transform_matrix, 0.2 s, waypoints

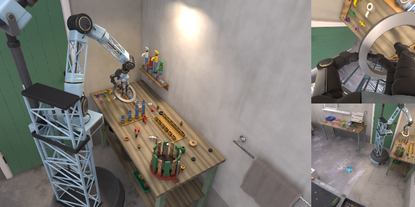R 570 17 272, 1 47 -88, -1 -88 -47, 16, tips 0 -22 157, 30 95 176, 0 17 160, -30 94 176. Base. Camera -801 -874 1291, 75 29 -59, 39 -92 5
matrix: 1.000 -0.010 0.010 0.570 -0.013 -0.881 0.472 0.017 0.004 -0.472 -0.881 0.272; gripper: 0.016; thumb: 0.000 -0.022 0.157; index: 0.030 0.095 0.176; middle: 0.000 0.017 0.160; ring: -0.030 0.094 0.176
base: 0.000 0.000 0.000

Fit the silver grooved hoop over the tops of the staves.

matrix: 1.000 -0.002 0.005 0.539 -0.004 -0.882 0.471 -0.027 0.004 -0.471 -0.882 0.297; gripper: 0.001; thumb: 0.000 -0.005 0.148; middle: 0.000 -0.010 0.142
